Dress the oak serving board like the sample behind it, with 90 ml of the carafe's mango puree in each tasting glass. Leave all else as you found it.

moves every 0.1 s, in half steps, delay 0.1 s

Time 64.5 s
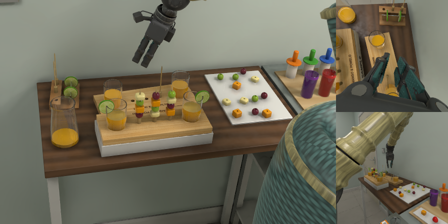C537 R493697585463593506516500599024e621597567

R397494498e411528496
R397494498e413532494
R397494498e410532488
R397492496e410534486
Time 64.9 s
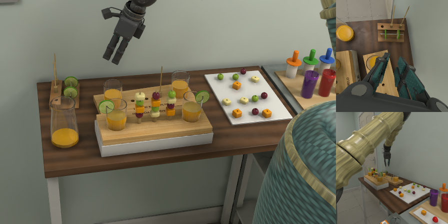C537 R468696585464593506516500599024e601603566

R397494498e409538482
R397494500e409542478
R397494500e409548476
R399494497e410550472
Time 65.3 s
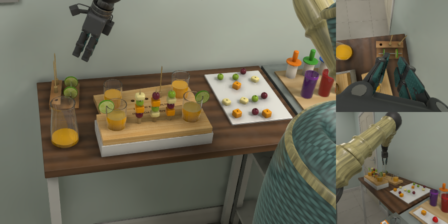C537 R445695584464593505516501599024e581611562

R411496498e420548471
R430496500e435542475
R452500500e456532481
R472506499e473520489
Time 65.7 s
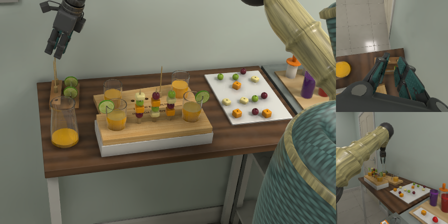C537 R425694584464593505516501599024e563622556

R488506499e490510497
R498506500
hold
hold
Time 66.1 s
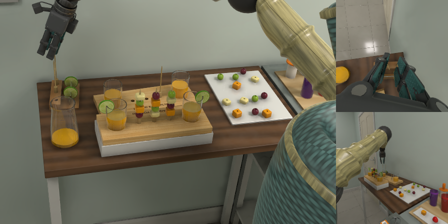C537 R421695584463593506516500599024e560626555

hold
R500512500
R500526502
R500542502
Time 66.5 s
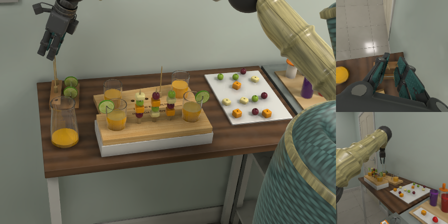C537 R422696584463593506516500599024e560626555

R500548500
R500542500
R500530500
R502516498
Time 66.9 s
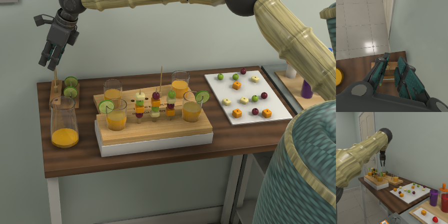C537 R421706584463593506516500599024e559629556

R502506498
R500498500
hold
R500500500500500500476
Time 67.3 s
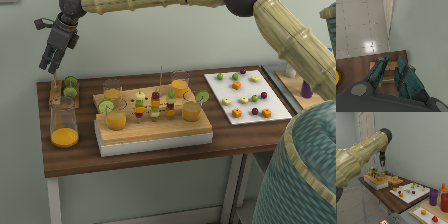C537 R422708584463593506516500599024e559630556

hold
hold
hold
hold
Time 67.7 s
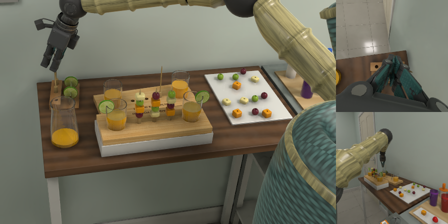C537 R422708584463593506516500599002e559630556

hold
hold
hold
R500492500
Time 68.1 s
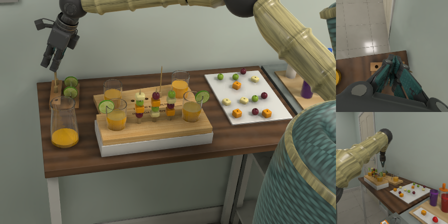C537 R422708584463593506516500599002e559630556

R500482500
R502466500
R508456499
R523454503500498500500e525476509
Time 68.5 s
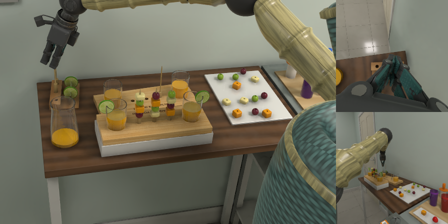C537 R422704584463593506517500599002e559628556

R541458507500496500500e543470521
R566474513500494498500
R584488515500490498500
R598498513498490500500
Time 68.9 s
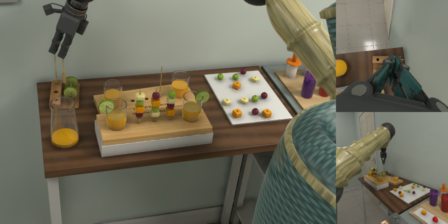C537 R431696586463593506514499599002e569620559

R606504512498490500500
R608508508498488498500e602474543
R607510502500488498500e601480539
R606510496500488498500
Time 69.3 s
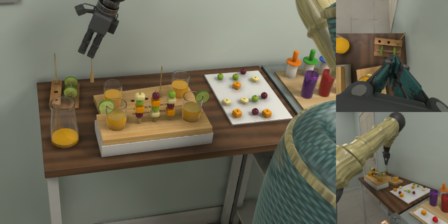C537 R453696588462592502506500600002e590612568

R608508490498488498500
R605506482498488498500
R600508478500490498500
R588508476500492498500e582490511
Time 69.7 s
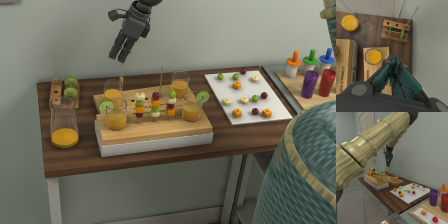C537 R477698586462592499497500600002e612607573

R571506474498492498500
R548510482498494498500
R527510489500496498500
R509510493
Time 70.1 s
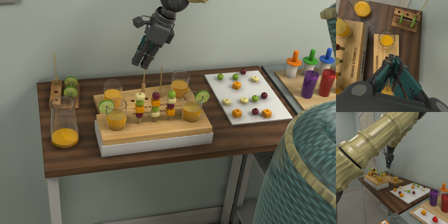C537 R493700582462592497492500600002e627605575

R502508498
hold
R500502500
hold
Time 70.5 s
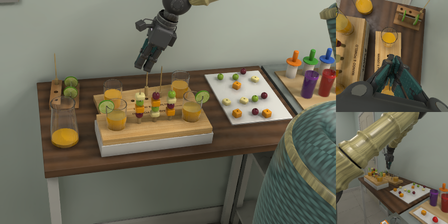C537 R494701581463593497491500600002e628605575

hold
R500500500
hold
hold
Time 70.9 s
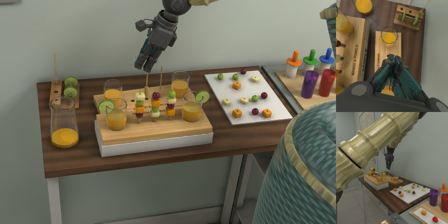C537 R494701581463593497491500600002e628605575

R502506500
R502514502
R502518502
R500518500
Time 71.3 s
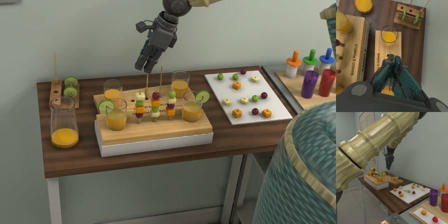C537 R494703581463593497491500600002e628605575

R500516498
R500516498
R500514498
R500510500
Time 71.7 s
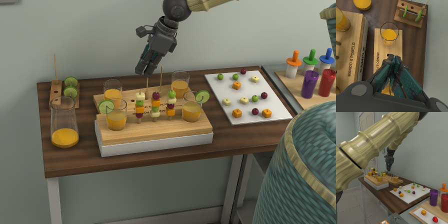C537 R495707581463593497491500600002e627606576

R498504500
R500504500
hold
hold
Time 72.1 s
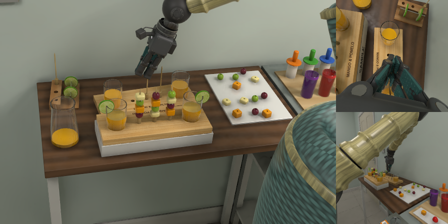C537 R495708581463593496491500600002e626607576

R500500500
hold
hold
hold
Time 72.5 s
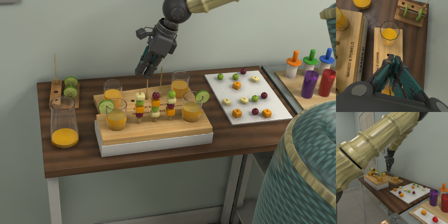C537 R495708581463593496491500600002e627607576

R498500500500500500518
hold
hold
hold
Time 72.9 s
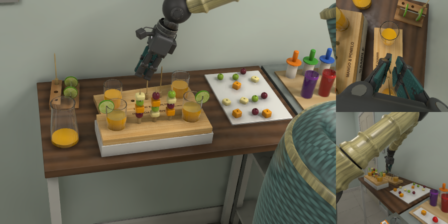C537 R494708581463593496491500600024e626607576

hold
hold
hold
R500494498
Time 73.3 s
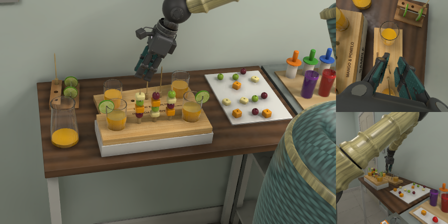C537 R494708581463593496491500600024e626607576

R500486498
R498472500
R492462501
R476462503500504498500
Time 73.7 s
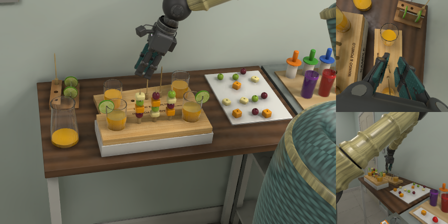C537 R494705581463593496491500600024e627606575

R459468507500510498500
R437480511500514496500
R421488513500518496500e417502481
R409494516500520496500e405508479
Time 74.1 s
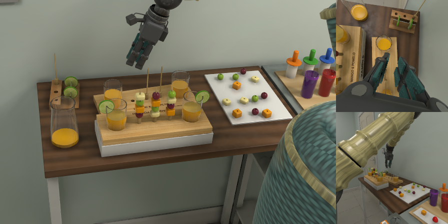C537 R486698583464593498497501600024e619603572

R403494517500522498500e398510473
R401494517502522496500e396514470
R401492517502522496500
R399492518502522498500
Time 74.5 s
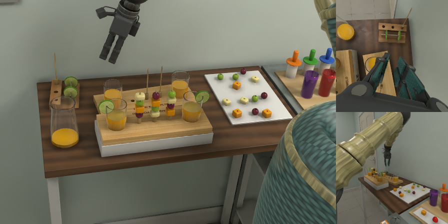C537 R465696587468595503513501599024e597606567

R401492517502522498500
R403494517502522496500
R405494517500522498500
R417496516502520498500
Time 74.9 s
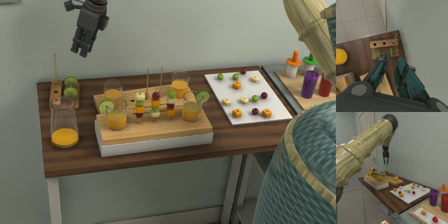C537 R443695590472596508529501596024e573614558

R435498513502516498500
R457500509502510500500
R475506507
R490506503502502502500e490514501
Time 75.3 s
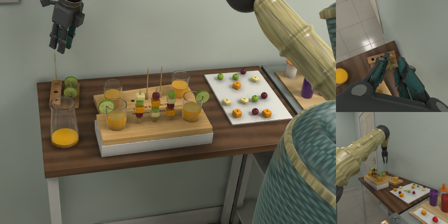C537 R428695593475596511540500592024e557624551

R498506500500502500500
R500504500
hold
hold
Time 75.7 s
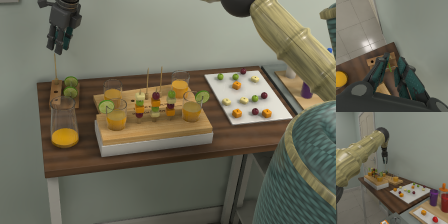C537 R427696593475596511541500591024e555627551

hold
hold
hold
R502500500
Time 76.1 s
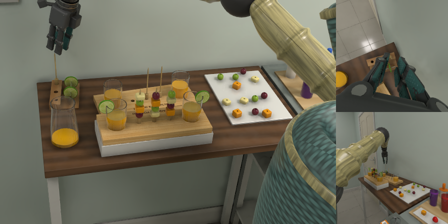C537 R427696593475596511541500591024e555627551

hold
hold
R500500500
hold
